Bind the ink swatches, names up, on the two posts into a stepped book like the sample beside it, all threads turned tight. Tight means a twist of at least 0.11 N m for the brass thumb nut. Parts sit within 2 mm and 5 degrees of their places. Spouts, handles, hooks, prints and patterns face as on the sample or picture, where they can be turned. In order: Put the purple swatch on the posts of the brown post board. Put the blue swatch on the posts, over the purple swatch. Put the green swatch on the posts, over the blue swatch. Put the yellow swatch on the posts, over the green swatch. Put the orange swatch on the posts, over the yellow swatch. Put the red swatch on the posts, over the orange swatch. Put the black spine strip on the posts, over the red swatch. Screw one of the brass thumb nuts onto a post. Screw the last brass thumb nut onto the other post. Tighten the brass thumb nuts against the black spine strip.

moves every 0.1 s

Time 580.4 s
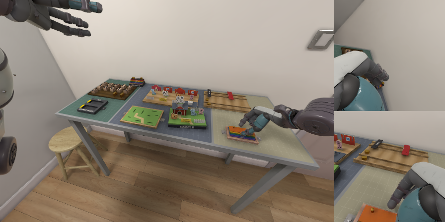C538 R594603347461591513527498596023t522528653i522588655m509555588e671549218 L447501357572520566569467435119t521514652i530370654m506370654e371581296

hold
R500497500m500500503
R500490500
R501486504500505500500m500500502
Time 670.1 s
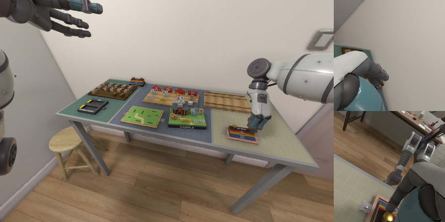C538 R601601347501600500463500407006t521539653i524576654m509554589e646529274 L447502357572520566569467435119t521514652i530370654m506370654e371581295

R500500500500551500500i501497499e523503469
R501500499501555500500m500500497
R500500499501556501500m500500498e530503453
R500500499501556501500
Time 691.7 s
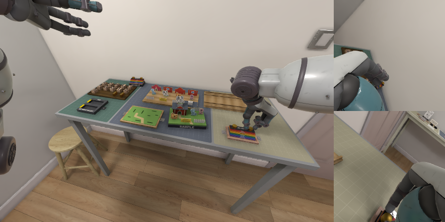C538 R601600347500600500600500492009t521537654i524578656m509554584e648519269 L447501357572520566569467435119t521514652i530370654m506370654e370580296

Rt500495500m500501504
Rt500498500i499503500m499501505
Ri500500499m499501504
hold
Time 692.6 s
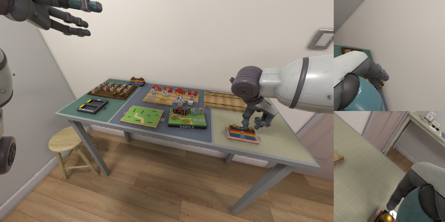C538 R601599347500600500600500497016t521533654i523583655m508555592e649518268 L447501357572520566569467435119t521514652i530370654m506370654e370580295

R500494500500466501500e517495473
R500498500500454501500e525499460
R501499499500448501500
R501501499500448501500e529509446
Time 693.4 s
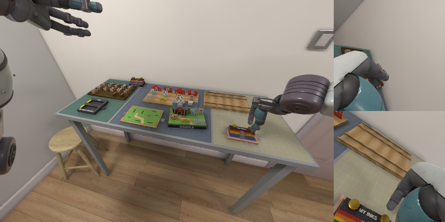C538 R601598347502600499524501597016t521533654i523583655m508555592e667523234 L447501357572520566569467435119t521514652i530370654m506370654e370581296

R501501500500462502500e508507475
R501501500500465502500
R500500500500468502500
R500500500500469502500
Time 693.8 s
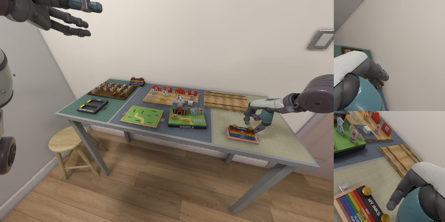C538 R601598347502600499472501596016t521533654i523583655m508555592e669525227 L447501357572520566569467435119t521514652i530370654m506370654e370580295

R500499501500469502500
R500499501500469502500e500511506
R500500501500469502500e500516509
R501501500499468501500
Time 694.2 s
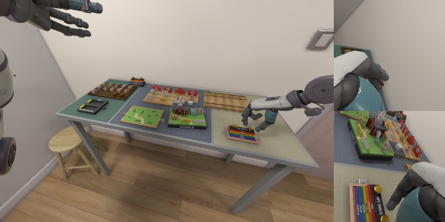C538 R601598347501600501431500573016t521533654i523583655m508555592e669530229 L447501357572520566569467435119t521514652i530370654m506370654e370581295

R500501500499465501500
R499500500499462501500
R499500500499457501500
R500500501498452501500e483504545
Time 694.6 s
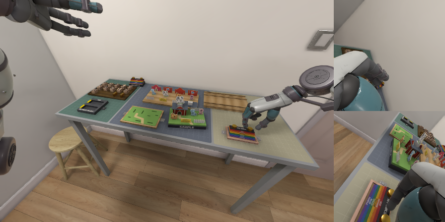C538 R601598347501600501403500524016t521533654i523583655m508555592e666534240 L447501357572520566569467436119t521514652i530370654m506370654e370581296

R500501501498449500500e478500551
R499500501499447500500
R499499500499447500500e473496549
R500500500498447499500e471491547
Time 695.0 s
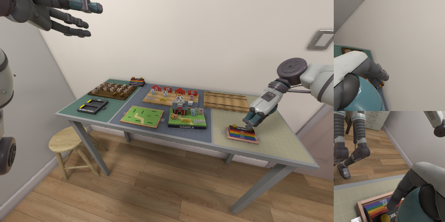C538 R601599347499600502414500448016t521533654i523583655m508555592e656534260 L447502357572521566569467436119t521514652i530370654m506370654e370581295

R500499500498447498500e471490543
R499500500498447498500e474494535
R499501501499456499500e479489526
R499506500499470499500e485487517
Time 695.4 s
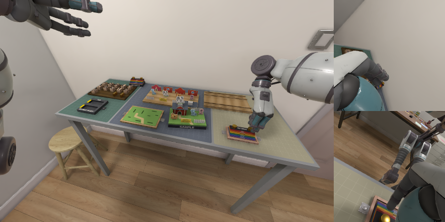C538 R601599347499600501472500404016t521533654i523583655m508555592e646530274 L447501357572520566569467436119t521514652i530370654m506370654e370580295

R500506499499484498500e491489509
R500503500
R500501501500499499500
hold
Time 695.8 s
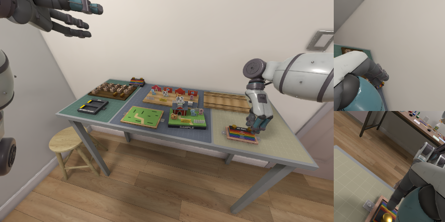C538 R601601347500600500487500401016t521533654i523583655m508555592e644528277 L447502358572520566569467435119t521514652i530370654m506370654e370581295

Rt500501500i499501500
R500499500t500505500i500497500
Rt500506500i500493500
Rt500506500i501490501
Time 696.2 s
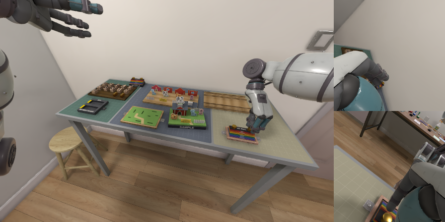C538 R601601347500600500487500401009t521538654i523579655m508555592e644528277 L447502358572520566569467435119t521514652i530370654m506370654e370581295

Rt500505500i500495500
Rt500505500i500498500
Rt501504498i501496498m500499499
Ri501494498m500499496
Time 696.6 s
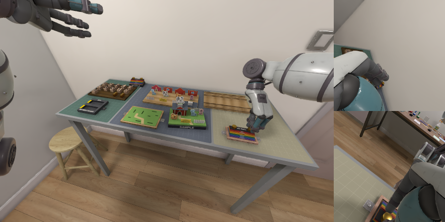C538 R601601347500600500487500401005t521540653i524576655m508554592e644528277 L447502358572520566569467435119t521514652i530370654m506370654e370581295

hold
R500500500500508500500i500496499m500500496
R500500500500522500500t500504499m500500496
R501501499500536500500e514503483
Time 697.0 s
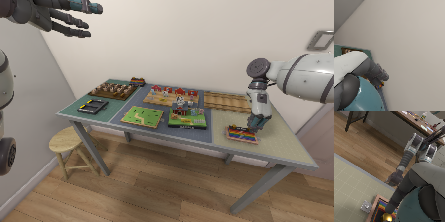C538 R601601347501600500465500406005t521539653i524576655m508554586e645529275 L447502357572520566569467435119t521514652i530370654m506370654e370581295

R501501499500546500500
R501500500500552500500e525503465
R500500500501554501500
R500500499501554501500e529501452
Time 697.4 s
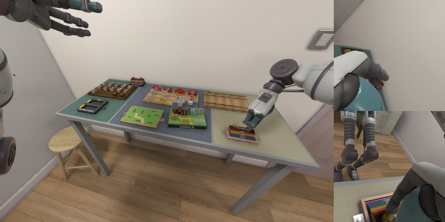C538 R601601347502600500410501457005t521539653i524576655m509554585e655529262 L447501357572520566569467435119t521514652i530370654m506370654e370580295

R500500499501555501500t502504500m500501499
R500500500501553501500e525500450
R500501500501550501500
R500501499502545501500e516497457 Le499499500
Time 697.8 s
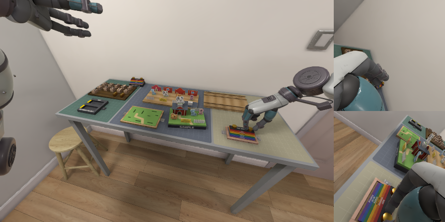C538 R601601347501600499406502533006t522539653i524576655m509555585e664529243 L447501357572520566569467435119t521514652i530370654m506370654e370581295

R500500499502539501500
R500500499501535500500
R500501500501533500500
R499501500501532500500e504494483
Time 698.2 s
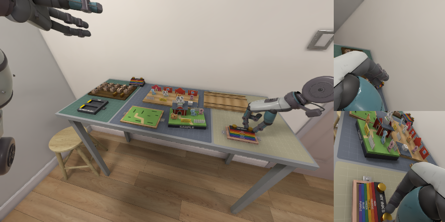C538 R601601347500600499435501576006t522539653i524576655m509555585e668528231 L447501357572520566569467435119t521514652i530370654m506370654e370580295

R500501500501531500500 Le503502502
R500500500501530499500
R500501499501530499500
R499501500501531499500
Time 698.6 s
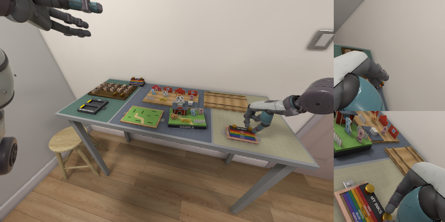C538 R601601347500600499475501597006t522539653i524576655m509555585e669526227 L447501357572520566569467435119t521514652i530370654m506370654e371581296

R499500500501532499500
R500500500501533499500
R500500500501536499500e494494519
R500500500500539498500
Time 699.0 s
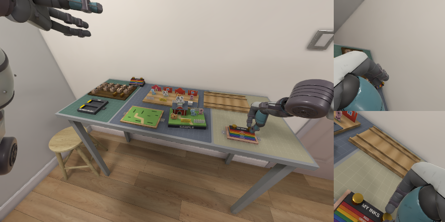C538 R601600347499600500526500596006t522539653i524576655m509555585e667525232 L447501357572520566569467435119t521514652i530370654m506370654e371581296

R499500500500544498500e485489540
R499500501500549498500t500504499e479487550
R499500501500553498500e474485555
R499500500499554498500
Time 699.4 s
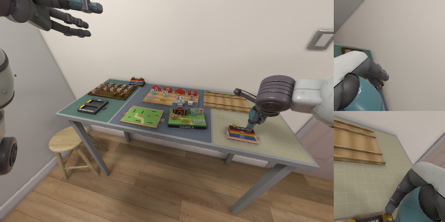C538 R601600347498600501585501553006t521539653i524576655m509555585e660520250 L447501357572521566569467436119t521514652i530370654m506370654e371581296

R500500500499550498500e471495550
R500500500499541498500
R499500499498529498500
R499500499498514498500
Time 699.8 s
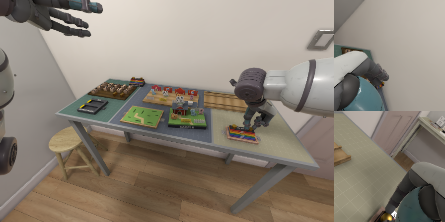C538 R601600347499600501600501502006t521539653i524576655m509555585e651519266 L447501357572521566569467436119t521514652i530370654m506370654e371581296

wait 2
Ri501497499
R500500500500500500500t500501500i500499500
Rt500499500i500501500
hold
Rt500499500i500501500
Rt500499500
Rt500497500i499503500
